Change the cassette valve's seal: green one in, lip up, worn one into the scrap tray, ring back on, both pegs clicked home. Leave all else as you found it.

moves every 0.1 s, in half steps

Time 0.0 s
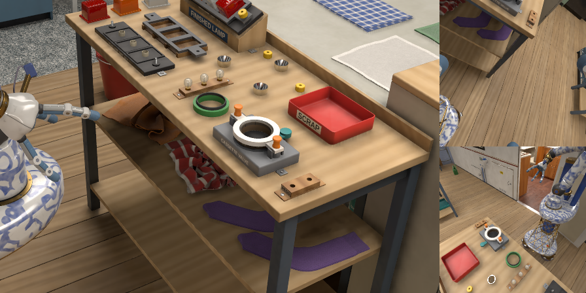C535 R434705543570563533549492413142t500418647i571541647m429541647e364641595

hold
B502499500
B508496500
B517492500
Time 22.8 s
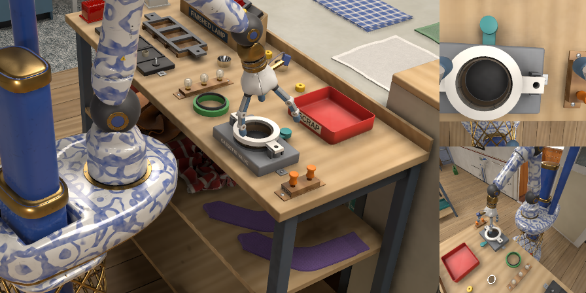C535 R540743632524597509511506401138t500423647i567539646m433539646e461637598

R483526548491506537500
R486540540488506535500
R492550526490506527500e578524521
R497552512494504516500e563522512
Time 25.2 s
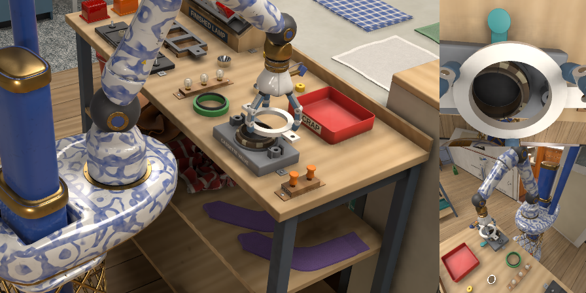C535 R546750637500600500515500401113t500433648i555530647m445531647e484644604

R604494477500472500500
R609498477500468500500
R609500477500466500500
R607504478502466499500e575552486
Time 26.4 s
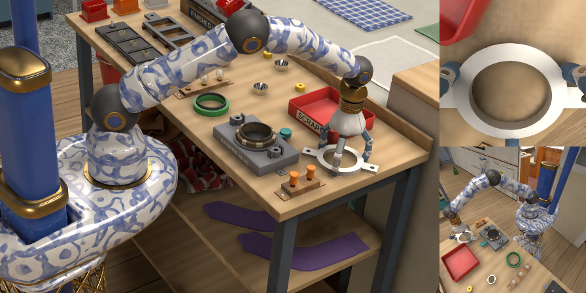C535 R590771628500600500563500422113t500433648i555530647m445531647e521674602

hold
R500504500
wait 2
R500502500t500507501i489495501m512494501
R498500501t500501500i500500501m500500501
Rt500499500i501500500m499500500
Rt500498500i501501500m499501500
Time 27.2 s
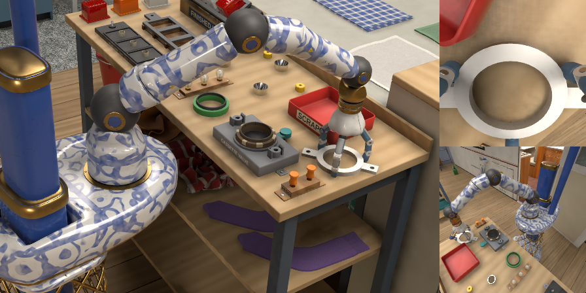C535 R590771628501600500563499422117t500431648i556531647m442532647e521674602

Rt500498500i501501500m499501500
R500496500t500498500i502501500m498501500
R500474500501502497500t500495500i507504500m495503500
R497448499502504490500t500497500
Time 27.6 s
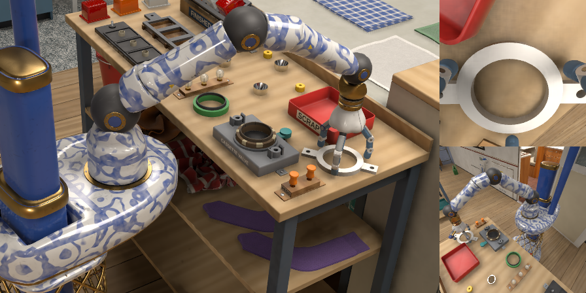C535 R590769628501600500562499422123t500428648i559533647m440534647e520672602

R493436499506508480500t500499499i504503499m497503499
R489434501509512472500
R486438502510512469500
R479442503511512468500
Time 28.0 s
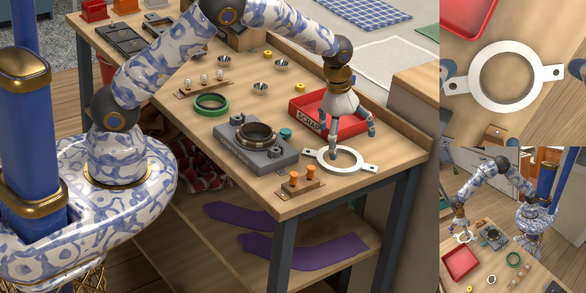C535 R588754628524597506554492416129t500427647i563536647m437536646e508658600

R473448504512512470500
R465452505512512470500
R453460509515512471500
R443470511518512472500
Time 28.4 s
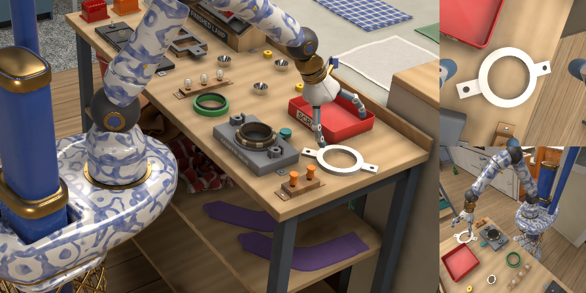C535 R580744630546588513544490411129t500427647i563536646m437536646e490646599

R430482515519514480500
R418492519519516489500
R416496518515518504500
R417498517511518519500
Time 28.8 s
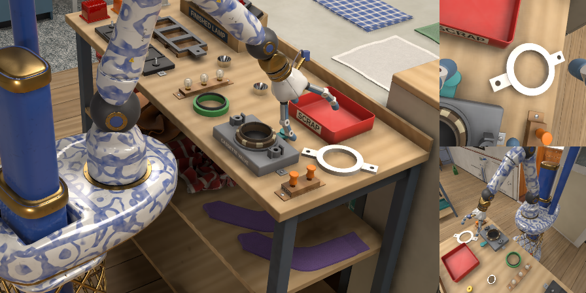C535 R563742633552584517532500405129t500427647i563536646m437536646e473639600

R428500516506516531500
R437500516501512535500
R442502514497512537500
R446504512495512536500
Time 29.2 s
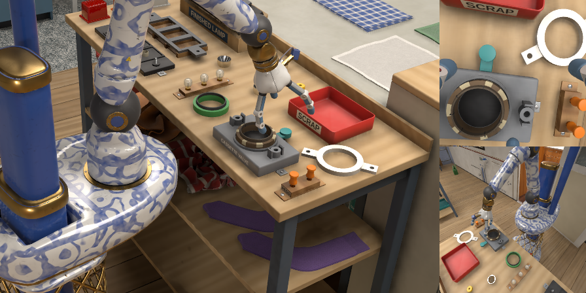C535 R549743636532594513521507402129t500427647i563536646m437536646e467638600

R447512514492512535500
R450522515490512536500
R457540512488512535500e552514511
R467554509488512530500
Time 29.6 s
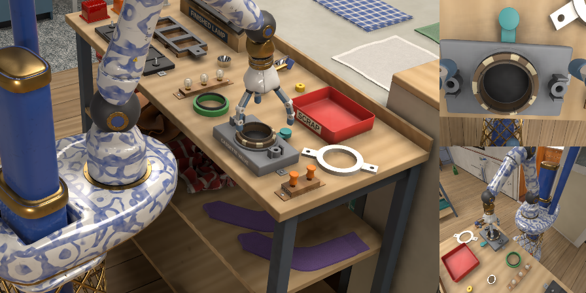C535 R538750638509600504510503401129t500427647i563536646m437536646e473640602

R481560507491510522500
R493554503495506513500
R498532501
hold
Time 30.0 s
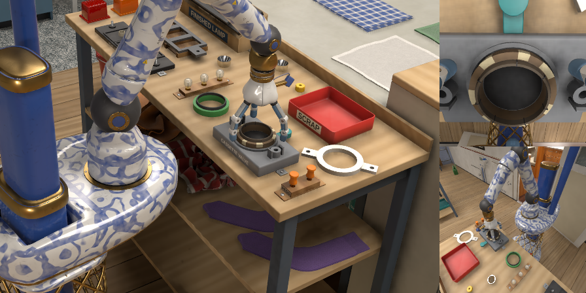C535 R536759639500600500506500400129t500427647i563536646m437536646e484644605

R499500498500500500500
hold
R500502500t500504500i497499500m503498500
R500510500t500509500i492496500m508495500
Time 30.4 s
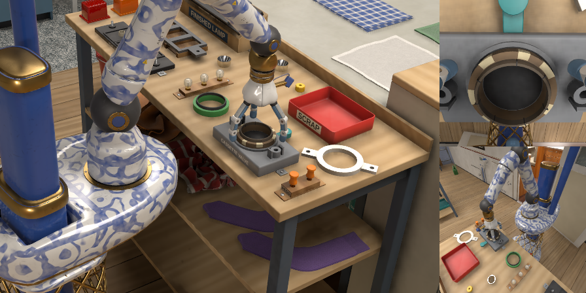C535 R536759639500600500506500400125t500429647i561535646m439535646e484644605

R500520500t500512500i489494500m511494500
Rt500509500i489494500m511494500
R500504500t500506500i489494500m511494500
R499500498t500504500i495497500m505497500
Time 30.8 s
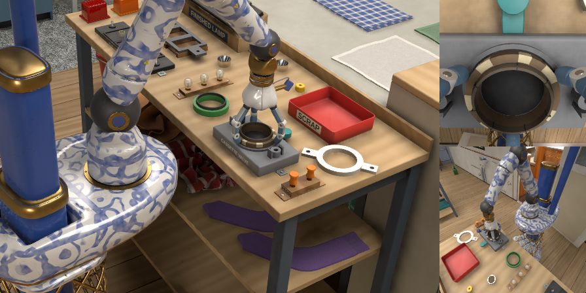C535 R536762639500600500506500400099t500441647i549529646m451529646e485644605

Rt500505500i500499500m500499500
Rt500507500
Rt500503500i489494500m512494500
Rt500519499i468482494m532482494
Rt500534494i452473483m548473483
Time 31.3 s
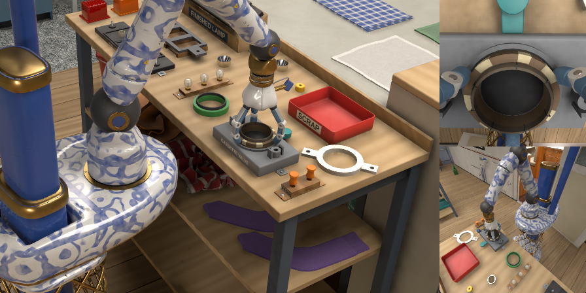C535 R536762639500600500506500400095t500443647i548527646m452527646e485644605

R501498502t500539491i449472479m550471479
R501494502t500539492i450473480
R501488502t500538492
R500482500
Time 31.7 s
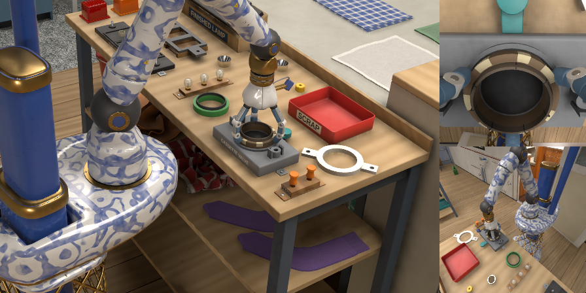C535 R536761639500600500506500400094t500444646i547526646m453527646e485644605

R500476500
R500472500
R500474500
R504474503
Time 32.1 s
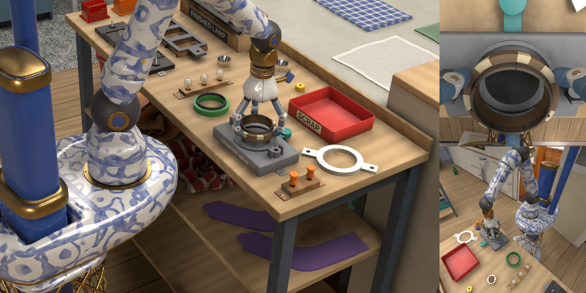C535 R536756639500600500506500400094t500444646i547526646m453527646e482643604

R519474511500494500500
R535478523500484500500
R552486535500474500500
R560492543500468500500
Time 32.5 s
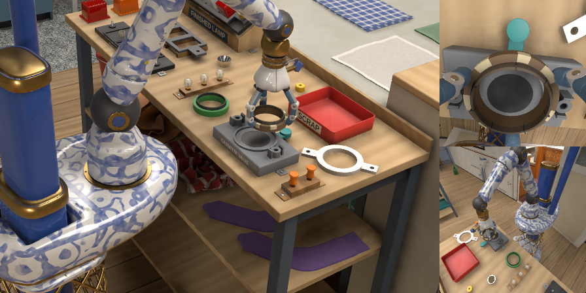C535 R544751645500600500520500402094t500444646i547526646m453527646e485645606

R563498543500464500500
R559500541500464500500e557534513
R556500540500464500500
R556500538502464499500
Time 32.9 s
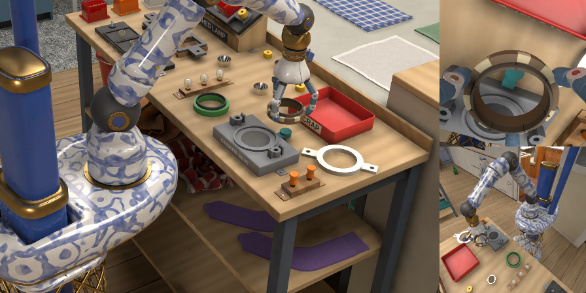C535 R557751654499600500546500411094t500444646i547526646m453527646e498652609

R554500539502464499500
R553500537502464499500
R555500536500464500500
R556500538500464500500
